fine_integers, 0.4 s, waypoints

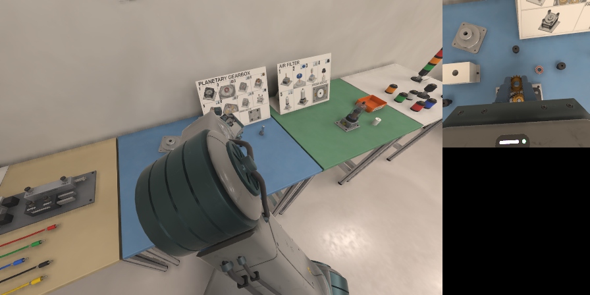R 414 409 156, 35 39 -85, 75 -66 0, 21. Base. Head 26 50. Camera -7 184 690, 58 28 -77, 44 -90 0
41388,40938,15552,-25734,-11621,-7397,2106,0,0,0,4516,8728

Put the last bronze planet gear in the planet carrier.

35458,30260,14563,-26160,-11043,-7382,0,0,-1,1,4509,8722
